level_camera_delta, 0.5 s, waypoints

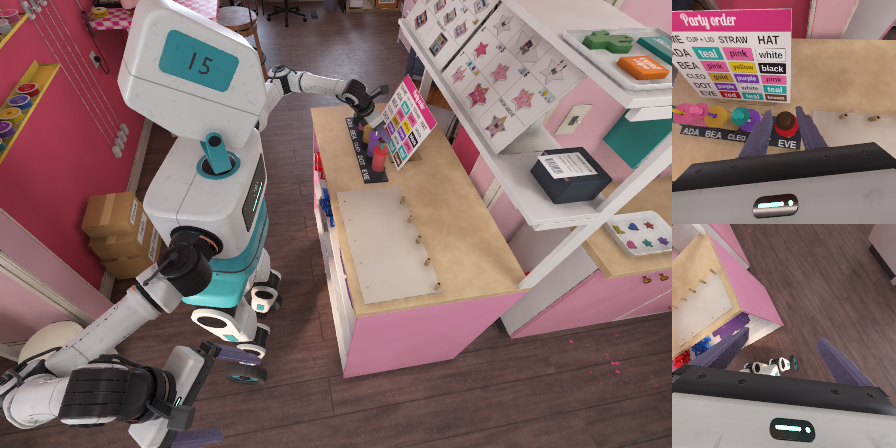R -157 687 121, 44 89 15, -41 34 -85, 128. L 220 808 1043, 53 82 23, 39 0 -92, 44. Base. Camera 1878, 3 80 60, 100 -4 0

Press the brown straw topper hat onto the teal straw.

R500500500 L473463508499510504540 B500500500
